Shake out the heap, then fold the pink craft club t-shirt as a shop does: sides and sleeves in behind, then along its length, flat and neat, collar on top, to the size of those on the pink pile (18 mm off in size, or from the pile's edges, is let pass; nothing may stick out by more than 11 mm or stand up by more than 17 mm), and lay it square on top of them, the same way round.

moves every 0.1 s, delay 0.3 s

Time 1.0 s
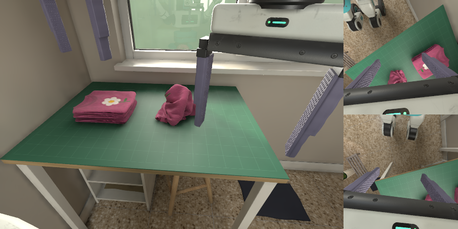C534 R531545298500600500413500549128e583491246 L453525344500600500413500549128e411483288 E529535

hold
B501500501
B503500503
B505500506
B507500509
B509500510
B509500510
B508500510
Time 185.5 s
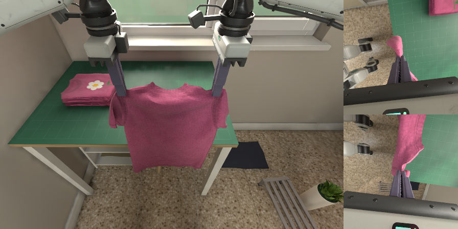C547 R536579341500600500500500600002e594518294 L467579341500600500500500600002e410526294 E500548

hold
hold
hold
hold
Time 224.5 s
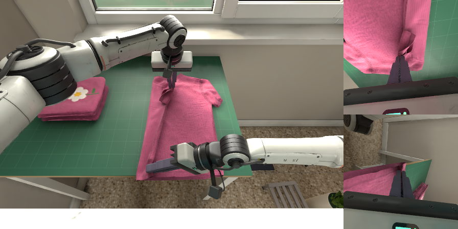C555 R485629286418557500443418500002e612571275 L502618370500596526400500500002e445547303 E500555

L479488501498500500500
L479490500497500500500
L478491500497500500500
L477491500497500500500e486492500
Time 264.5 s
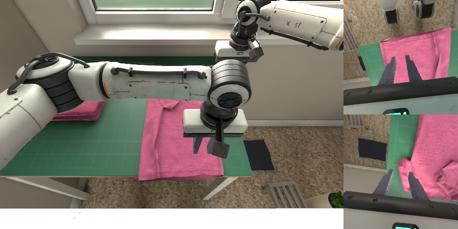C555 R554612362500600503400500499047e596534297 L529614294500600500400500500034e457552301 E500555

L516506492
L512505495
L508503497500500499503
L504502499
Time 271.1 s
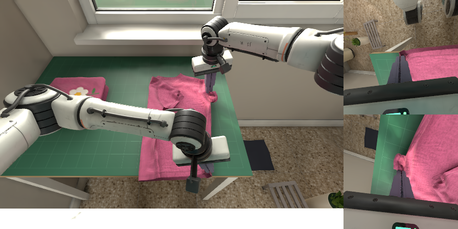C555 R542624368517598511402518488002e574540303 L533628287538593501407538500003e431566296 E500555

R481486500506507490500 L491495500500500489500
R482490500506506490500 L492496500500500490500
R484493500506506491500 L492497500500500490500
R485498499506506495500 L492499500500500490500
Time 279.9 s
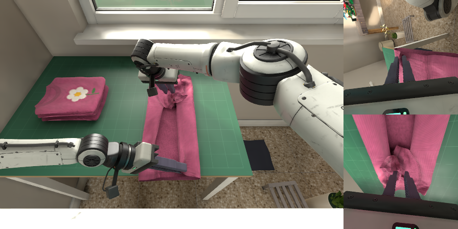C555 R502626368524591534404517523026e543544301 L513628287582557500443582501011e388566271 E500555

hold
hold
hold
hold
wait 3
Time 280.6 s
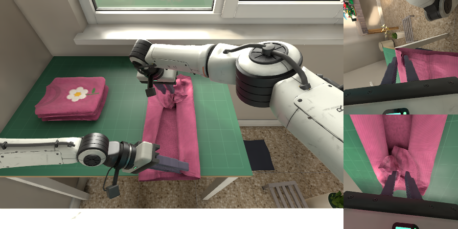C555 R501627368524591534404517523026e542545300 L514627287582557500443582501022e388566271 E500555

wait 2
R498498499 L497499500
R496497498 L494499500
R493494497 L489497500
R493492497 L484496500
R494490497499500501500 L481495500499500501500
R496488498498500502500 L481494500500500502503
R499487500498499503500 L481492500500500504500
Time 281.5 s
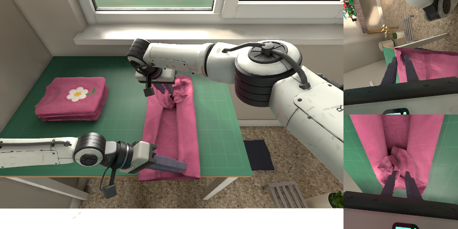C555 R499625367524591534404517523026e540543300 L510626287582557500443582501022e385562269 E500555

R500488500497499504503 L482491499500500507505
R500487500497499504500 L482490500500500508500
R499486500497499504500 L482489500500500508500e493483497
R500486501497499504500 L483487500500500508500
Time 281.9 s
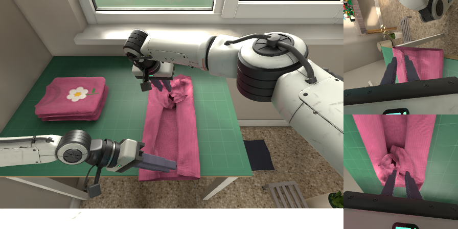C555 R498620366521592532403514522026e543540301 L502623287579561500439579500027e380557265 E500555

R500485502497499504500 L484486500499500508503
R501485503497499503500 L486486500499500507500
R501487503498499503500 L488487500500500506500
R501490503498499502500 L491489500500501505500
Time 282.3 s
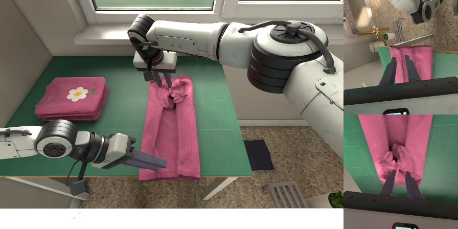C555 R497613366514595528402509520029e547537302 L494618286571570501430571500030e377549264 E500555

R501493502 L494492500500501503500
R500497501 L497497500500500502500
R500499500500500501500
R500500500
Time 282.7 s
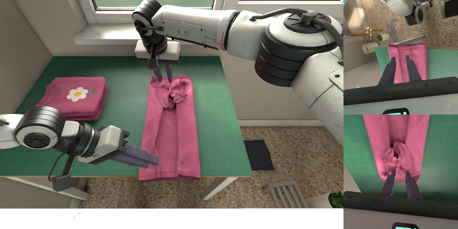C555 R498608368511596525402506518029e548535303 L489612287565576500424565500030e375546263 E500555

hold
hold
R500500499 B501500500
R500500496 B503500500
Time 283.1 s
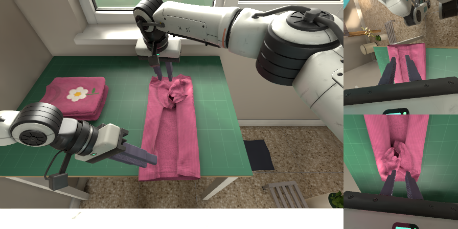C555 R498608368510596525402505518029e548534303 L489612287564577500423564500030e376546263 E500555

R500500494 L500500500 B506500500
R500501493 B508500500
R500501491 B510500500
R500500489 B512500500
R500500487 B513500500
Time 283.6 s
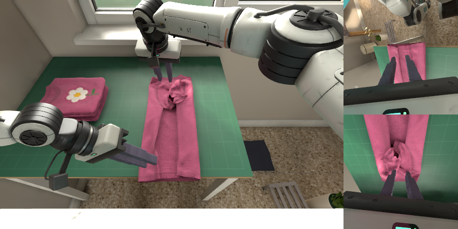C555 R498608366510596525402505518029e550534304 L489612287564577500423564500030e376546264 E500555

R500500486 B514500500
R501500486 B515500500
R500500486 B516500500
R500500486 B515500500
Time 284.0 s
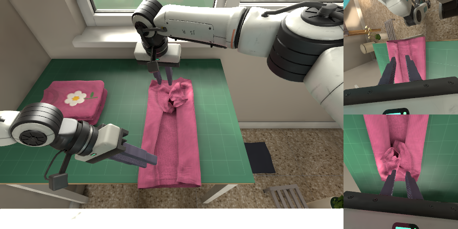C555 R498608361510596525402505518029e555533304 L489612286564577500423564500030e376546264 E500555

R500500485e504494501 B515500499
R500500485 B514500499
R500500487 B513500500
R500500489 B512500500
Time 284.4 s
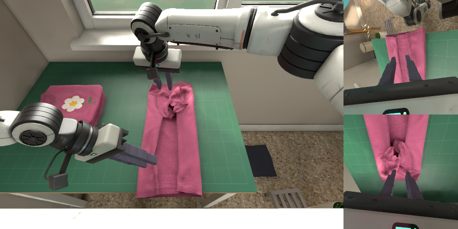C555 R498608355510596525402505518029e557532304 L489612286564577500423564500030e376546263 E500555

R500500490 B510500500
R500500492 B508500500
R500500494 B506500500
hold
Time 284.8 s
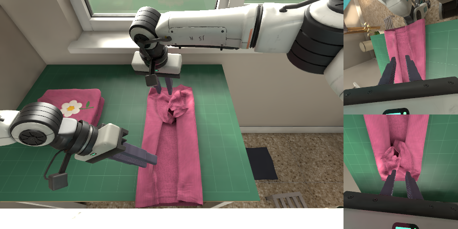C555 R498607350510596525402505518029e559530304 L489612287564577500423564500030e376546263 E500555

R501500499 B501500500
hold
hold
hold
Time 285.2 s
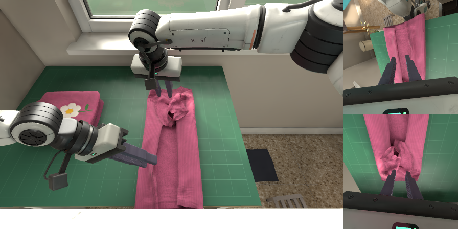C555 R498608347510596525402505518029e561530304 L489612286564577500423564500030e376546263 E500555

R501500500500502500500
R502500500499504501503
R504500500498506502500
R506501500498509502504
R507501500498512502500
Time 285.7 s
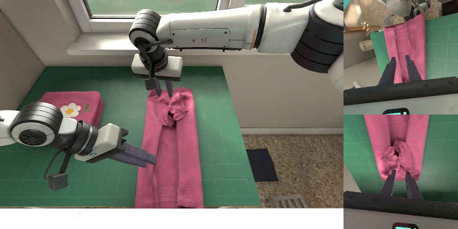C555 R498607347510596525402505520029e561530304 L489612287564577500423564500030e376546263 E500555

R507501500497514503500
R509502499496515504500
R510503499496517504503
R509503499496518504500
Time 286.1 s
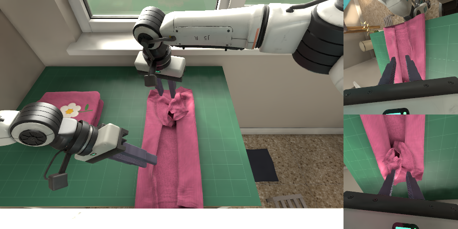C555 R501608347510597520406503535033e562531304 L489612287564577500423564500030e376546263 E500555

R508503499496517504500
R509504499496517504500
R509504499496517504504
R508504499496517504500
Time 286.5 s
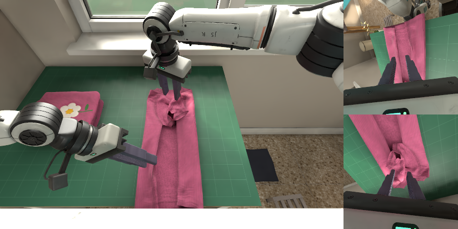C555 R504609347508599513416500554036e565532304 L489612287564577500423564500030e376546263 E500555

R508505499496518504500
R507505499496518504500
R507505499497517503503
R508506499499517502500
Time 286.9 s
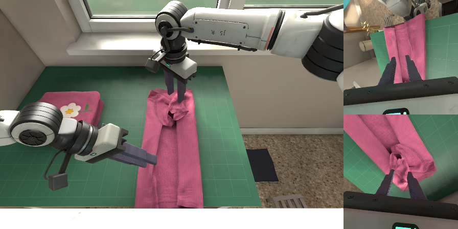C555 R508611346504600504436499577040e570535304 L489612287564577500423564500030e376546263 E500555

R508508499500518501500
R508510498500518500500
R507511497500518500500
R507511498500517500500
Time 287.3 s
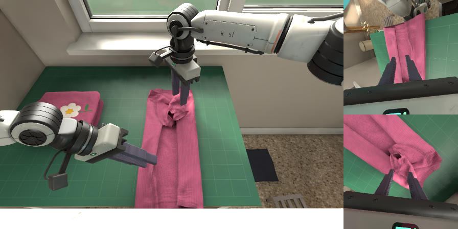C555 R512613346500600500458500591043e574537304 L489612287564577500423564500030e376546263 E500555

R507511498500516500503
R505510498500513500500
R504508498500510500500
R503505499500507500500
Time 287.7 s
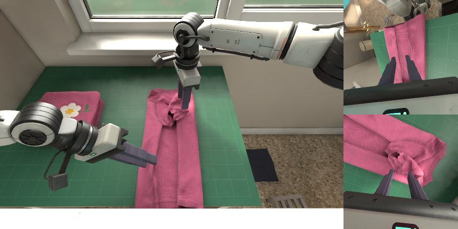C555 R515618345500600500484500599043e577539303 L489612287564577500423564500030e375546263 E500555

R502504499500505500500
R501502500
hold
R500500500500500500500
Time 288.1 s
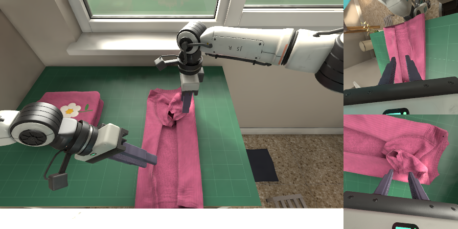C555 R516621344500600500498500600046e578540303 L489612287564577500423564500030e376546263 E500555

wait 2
R500503500
R500506500
R500509500
R500511500
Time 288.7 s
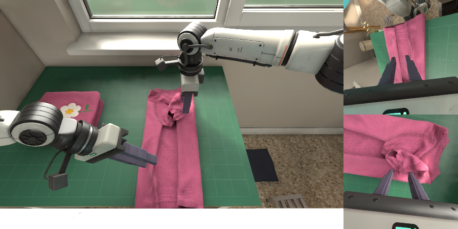C555 R517622344500600500500500600046e578541303 L489612287564577500423564500030e376546263 E500555

R500512500
R500512500
R500510500
R500507500
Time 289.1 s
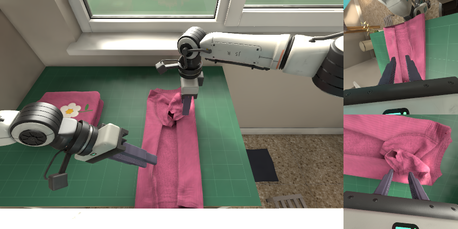C555 R517626344500600500499500600046e577543302 L489612287564577500423564500030e376546263 E500555

R500504500
hold
hold
hold
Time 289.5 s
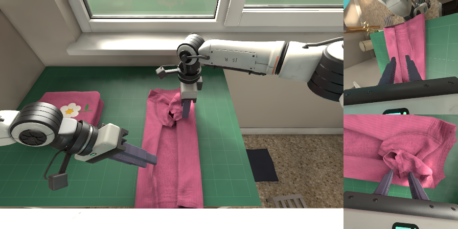C555 R517630344500600500499500600046e577545302 L489612287564577500423564500030e376546263 E500555

R500500500500500500494
hold
R500500501
hold
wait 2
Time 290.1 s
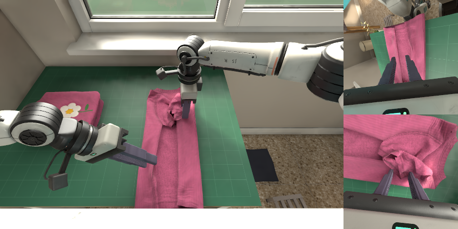C555 R517630344500600500499500600040e577545302 L489612287564577500423564500030e376546263 E500555

R500500500500500500490
R500500501500500500490
R500500501500500500490
R500500501500500500490
R500500502500500500490
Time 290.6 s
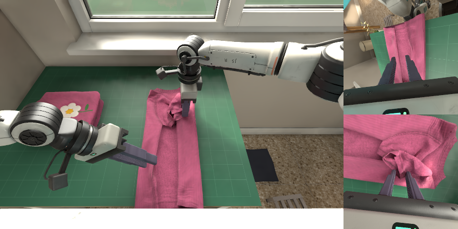C555 R517630344500600500499500600030e576545302 L489612287564577500423564500030e376546263 E500555

R500500502
R500500502500500500490
R500500502500500500490
R500499501500500500490
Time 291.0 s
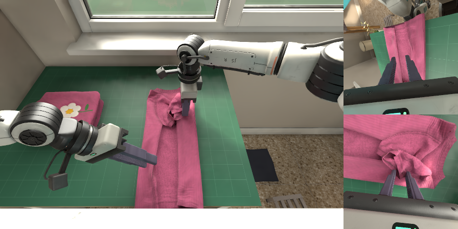C555 R517630345500600500500500600020e576545302 L489612287564577500423564500030e376546263 E500555

R500500500500500500495
R500500500
hold
R500500501
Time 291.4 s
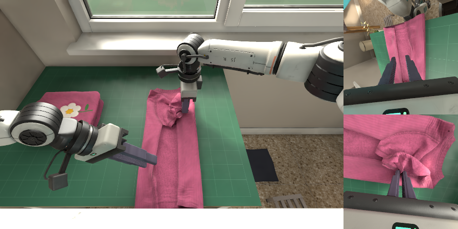C555 R517630346500600500500500600003e576545302 L489612287564577500423564500030e376546263 E500555

hold
hold
hold
hold
hold
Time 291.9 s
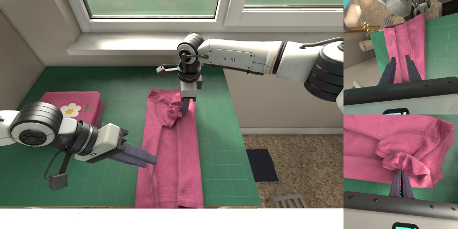C555 R517630346500600500500500600003e576545303 L489612287564577500423564500030e376546263 E500555

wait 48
R499497500
R499494500
R497491501
R496489502
R494488502
R493488501
R492488501
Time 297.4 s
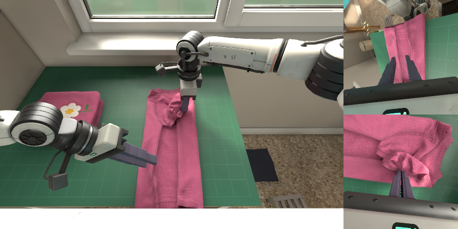C555 R516627346500600500500500600003e575543303 L489612287564577500423564500030e376546263 E500555

R490489502
R489490502
R490492502
R491494501
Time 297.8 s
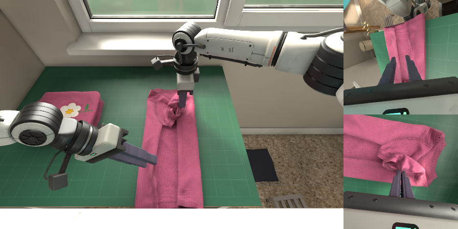C555 R513621347500600500500500600003e572541303 L489612287564577500423564500030e376546263 E500555

R494496501
R497498501
hold
hold
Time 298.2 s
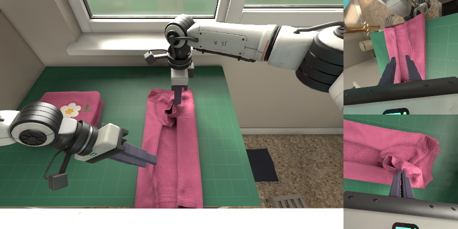C555 R508618347500600500500500600003e568540304 L489612287564577500423564500030e376546263 E500555

hold
R497500501
R494500502501500499500
R491500503502500499500
R489499504503500499500
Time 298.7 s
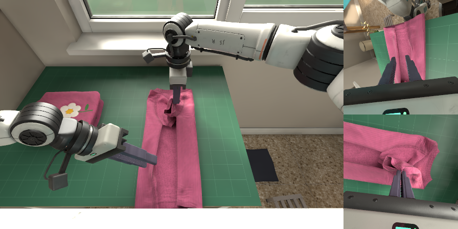C555 R508618348500600500500500600003e568540304 L489612287564577500423564500030e375546263 E500555

R487500504503500498500
R487500504504500498500
R487501503504500499500
R487502502503500499500
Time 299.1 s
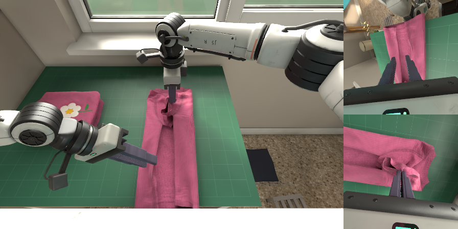C555 R503618349502600504500497600003e562539304 L489612287564577500423564500030e375546263 E500555

R488506502502500498500
R488509502503500498500
R490510502503500499500
R491510502503500499500
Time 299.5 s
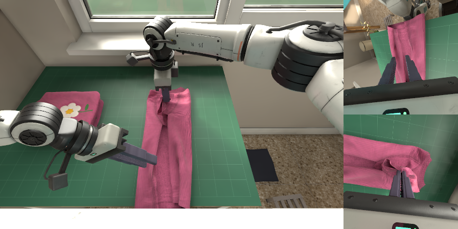C555 R497619350505600508499492600003e556540304 L489612287564577500423564500030e376546263 E500555

R493509501
R495507500501500499500
hold
hold
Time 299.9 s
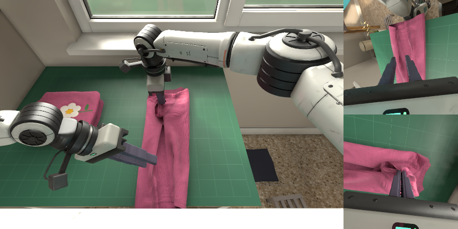C555 R494623351506599511499489599003e552541303 L489612287564577500423564500030e375546263 E500555

hold
hold
R501498500
R502495500499500501500
R504492500498500501500
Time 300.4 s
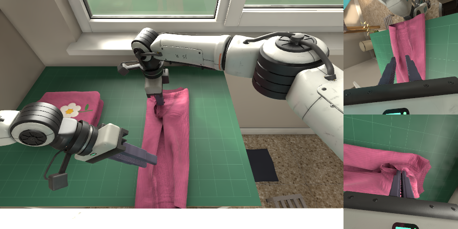C555 R493624351507599512499488599003e550542302 L489612287564577500423564500030e376546263 E500555

R507489500498500501500
R508486500497500502500
R510484500496500502500
R513483500496500502500
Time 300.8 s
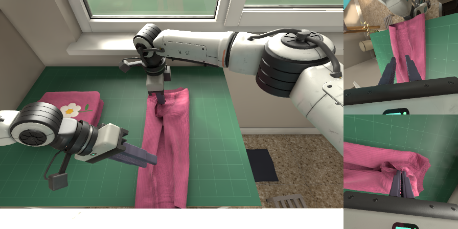C555 R495621351506599510499490600003e552541303 L489612287564577500423564500030e376546263 E500555

R514482499496500503500
R517483499495500503500
R518484499495500502500
R518486499
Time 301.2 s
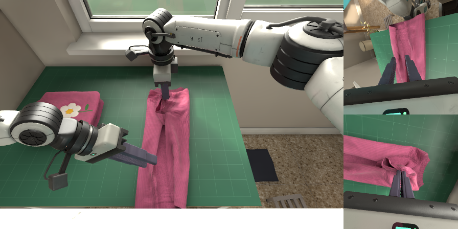C555 R500614351502600504500496600003e559537304 L489612287564577500423564500030e376546263 E500555

R520487499
R521487499
R523487499
R524489499
